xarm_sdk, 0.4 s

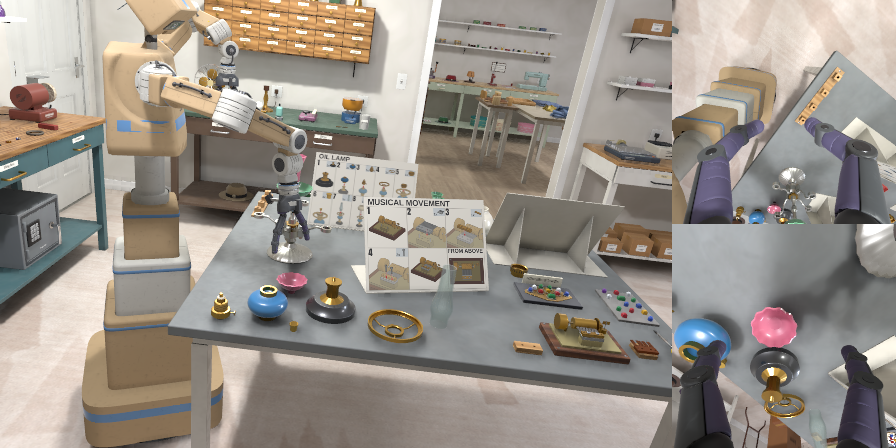R 384 -478 149, 8 -14 -99, 82 57 -1, 126, tips 0 -74 146, 0 74 147. L 303 284 392, 0 1 -100, 98 22 0, 45, tips 0 31 146, 0 -30 147. Base. Camera -29 -1824 766, 35 86 -36, 94 -34 10
right.set_servo_cartesian([383.8, -478.3, 149.0, -179.3, 9.6, 124.9])
right.set_gripper_position(850)
right.move_thumb(0.0, -74.1, 145.8)
right.move_index(0.0, 74.3, 146.7)
left.set_servo_cartesian([302.9, 284.2, 391.8, 180.0, -0.5, 102.7])
left.set_gripper_position(306)
left.move_thumb(0.0, 31.5, 146.0)
left.move_index(0.0, -30.5, 146.6)
base.move(0.0, 0.0, 0.0)

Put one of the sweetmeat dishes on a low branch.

right.set_servo_cartesian([380.2, -499.3, 96.3, -180.1, 14.7, 103.0])
right.move_index(0.0, 73.9, 146.8)
left.set_servo_cartesian([302.9, 284.3, 391.8, 180.0, -0.5, 102.7])
left.set_gripper_position(310)
left.move_thumb(0.0, 31.8, 145.7)
left.move_index(0.0, -30.6, 146.6)
